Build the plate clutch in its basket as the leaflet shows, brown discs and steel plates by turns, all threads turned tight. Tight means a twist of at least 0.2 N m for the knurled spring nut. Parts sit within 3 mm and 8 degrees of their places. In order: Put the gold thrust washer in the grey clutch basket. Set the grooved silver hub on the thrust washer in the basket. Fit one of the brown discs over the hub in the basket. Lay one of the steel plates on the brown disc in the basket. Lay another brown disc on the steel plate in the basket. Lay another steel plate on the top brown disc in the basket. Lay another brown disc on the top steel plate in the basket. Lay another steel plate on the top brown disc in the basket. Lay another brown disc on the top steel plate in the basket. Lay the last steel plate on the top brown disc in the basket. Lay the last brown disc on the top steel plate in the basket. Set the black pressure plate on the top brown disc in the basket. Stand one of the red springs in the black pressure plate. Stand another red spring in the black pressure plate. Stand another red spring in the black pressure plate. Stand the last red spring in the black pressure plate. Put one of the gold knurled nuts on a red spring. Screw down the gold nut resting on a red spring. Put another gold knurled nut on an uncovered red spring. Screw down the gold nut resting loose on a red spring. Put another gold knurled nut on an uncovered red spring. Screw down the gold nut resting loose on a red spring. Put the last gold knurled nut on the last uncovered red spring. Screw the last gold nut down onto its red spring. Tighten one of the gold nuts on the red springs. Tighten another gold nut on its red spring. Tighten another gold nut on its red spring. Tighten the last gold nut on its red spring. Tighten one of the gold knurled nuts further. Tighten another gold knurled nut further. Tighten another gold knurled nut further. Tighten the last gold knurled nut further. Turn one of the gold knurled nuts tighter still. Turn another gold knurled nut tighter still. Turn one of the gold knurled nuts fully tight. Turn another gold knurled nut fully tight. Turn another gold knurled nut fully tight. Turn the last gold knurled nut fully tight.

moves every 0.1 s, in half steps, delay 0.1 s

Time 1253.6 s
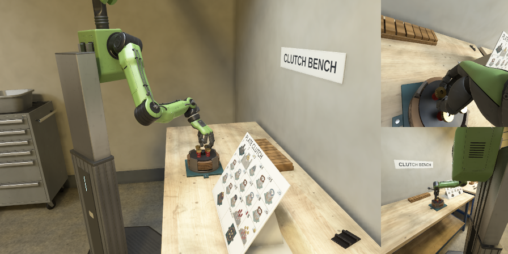C519 R512636572496600503578505438025t515526624i525571626m506561623r490542559e453577525

Rm499512503r500499505
hold
Rm499502500r500500502
Rm499500500
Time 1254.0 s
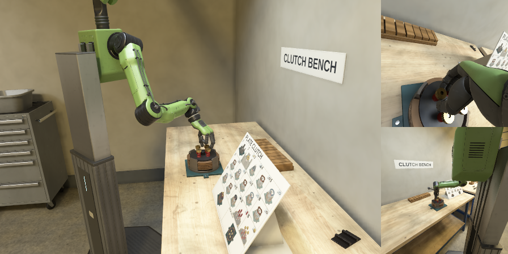C519 R513636572496600503578505438030t515526624i524568625m506574626r490540565e453577525

Ri499499500m500498500
Rm500497500
R500500500i499498500m500496500
R505500503500498500500m500496499
R507500504501492498500m500496499
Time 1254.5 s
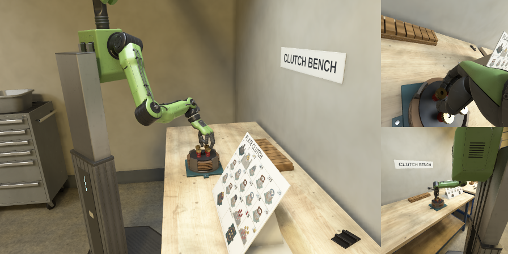C519 R513636572496600503578505438029t515526624i523568625m506572626r490540566e453577525

R507498504501480498500m500497499
R503498503500470498500
R500500502500466498500i501501500
R499500502500466498500
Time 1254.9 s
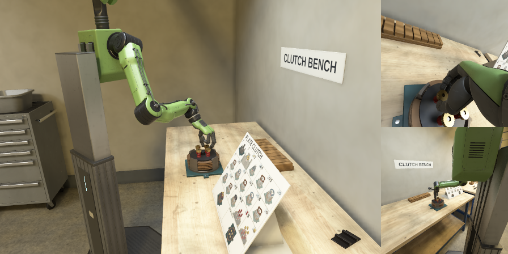C519 R514636572497600502585504448027t515526624i523567625m506568625r490540566e453575523

R499498502499466496500
R499500502500470498500
R498500500500478498500
R498500500500486498500
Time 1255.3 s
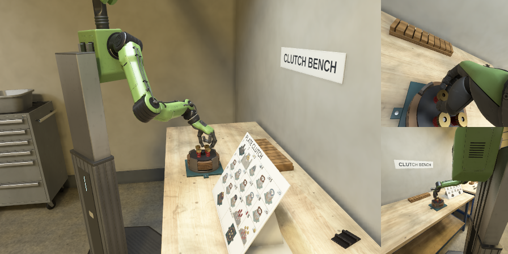C519 R514636572498600501595502470027t515526624i524568625m506567625r490540566e453570517

hold
R500500502
hold
hold
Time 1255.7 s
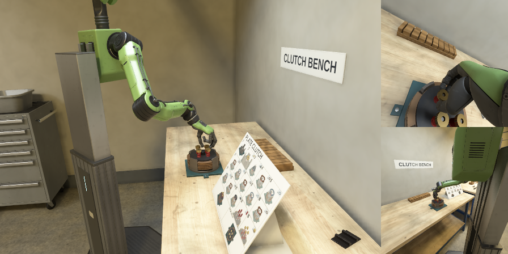C519 R514636572498600501597502476027t515526624i524568625m506567625r490540566e453569516

Rt500504500i500495500m500496500
hold
Ri500495500m500496500
Rt500499500i500499500m501500500
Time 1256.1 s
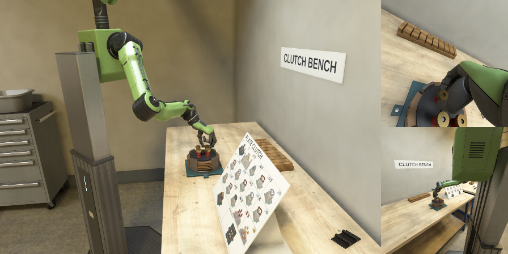C519 R514636573498600501597502476021t515528624i524564626m506564625r490540566e453569516

Rt501509498i499496499m500496499r500500499
Rt502520494i498491497m499491496r500500497
Rt503527490i498487495m499487494
Rr500500497
Rt503526490i498487495m500487495r500500497
hold
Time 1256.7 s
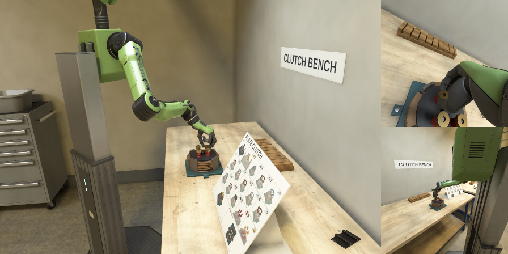C519 R514636573498600501597502476017t515531624i524562625m506563624r490540562e453569516

Ri497487496r500501497
Rr500501497
hold
R497500503500500500500t503530487i497485494m499485493r500501498
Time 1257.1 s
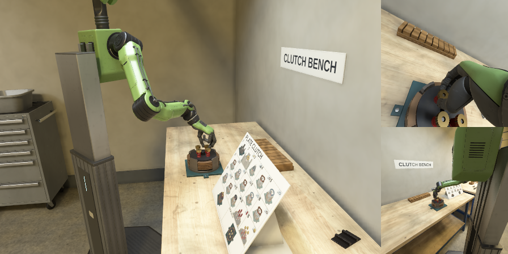C519 R514636573498600501597502476017t515530624i524562625m506563625r490541558e453569516

R491500504500500502500
R487500505t504532486i498483494m499484493r500501499
R489500505i498481493m500483492r500501499
Rm500482491r500501499
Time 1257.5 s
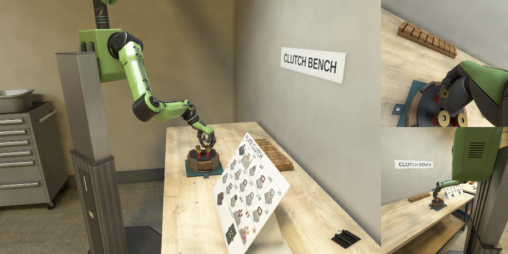C519 R513636573498600501597502476016t515533623i525563626m505564625r490542557e453569516

Rm500481491
hold
hold
R493500504500506502500
R495500503500514502500
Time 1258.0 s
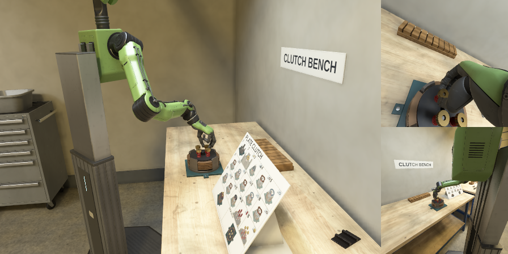C519 R513636573498600501597502476016t515533623i526563626m506564625r490543556e453569516

R493500504500516502500
R491500504502514501500
hold
R491500504500504502500
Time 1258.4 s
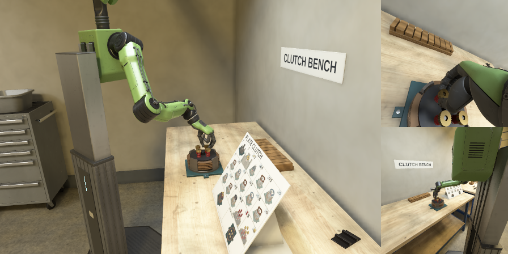C519 R513636573497600502594503466016t514533623i526562625m506565625r490543556e452571518

hold
hold
R492500502500508502500
R494500501500514502500
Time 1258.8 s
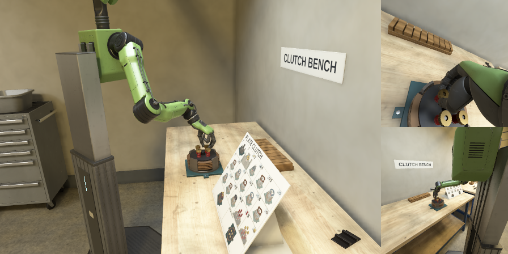C519 R513636573497600501594504465016t514533623i526562625m506565625r490543556e452572519

R492500502500516502500t507530486i495481492
R490500502502514501500
R490500502502510501500
R490500502t509530486m499479490
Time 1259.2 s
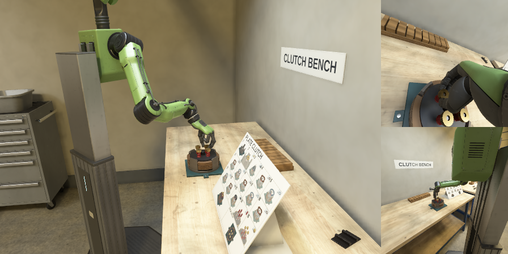C519 R513636573497600503590504456016t512533623i525562625m507566625r490543556e452573520

hold
Rt510530486
hold
R492500502500508502500
R494500501500514502500t511531486
